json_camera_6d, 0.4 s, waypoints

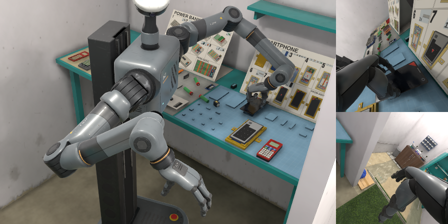R 46 232 1024, -2 82 57, 95 20 -25, 96, tips 17 -13 122, 29 106 123, 6 107 125, -18 107 121. L 413 -44 1804, -3 82 57, 84 33 -43, 31, tips 16 -14 124, 26 -79 125, 6 -45 64, -14 -42 57. Base. Camera 1026, 2 -82 -57
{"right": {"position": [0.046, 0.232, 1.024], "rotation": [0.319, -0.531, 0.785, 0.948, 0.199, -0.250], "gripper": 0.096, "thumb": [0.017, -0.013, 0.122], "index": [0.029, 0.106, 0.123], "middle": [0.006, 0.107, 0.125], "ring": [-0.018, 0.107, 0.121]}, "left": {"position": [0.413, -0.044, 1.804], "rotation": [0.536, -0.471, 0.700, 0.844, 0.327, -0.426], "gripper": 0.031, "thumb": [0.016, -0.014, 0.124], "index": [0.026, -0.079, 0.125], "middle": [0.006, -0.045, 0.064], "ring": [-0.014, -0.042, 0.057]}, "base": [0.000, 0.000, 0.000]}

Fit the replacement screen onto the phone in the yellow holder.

{"right": {"position": [0.046, 0.232, 1.024], "rotation": [0.319, -0.531, 0.785, 0.948, 0.199, -0.250], "gripper": 0.096, "thumb": [0.017, -0.013, 0.122], "index": [0.029, 0.106, 0.124], "middle": [0.006, 0.107, 0.125], "ring": [-0.018, 0.107, 0.121]}, "left": {"position": [0.400, -0.042, 1.760], "rotation": [0.537, -0.475, 0.697, 0.843, 0.328, -0.426], "gripper": 0.016, "thumb": [0.019, -0.035, 0.120], "index": [0.025, -0.057, 0.121], "middle": [0.006, -0.045, 0.064], "ring": [-0.013, -0.042, 0.056]}, "base": [0.000, 0.000, 0.000]}
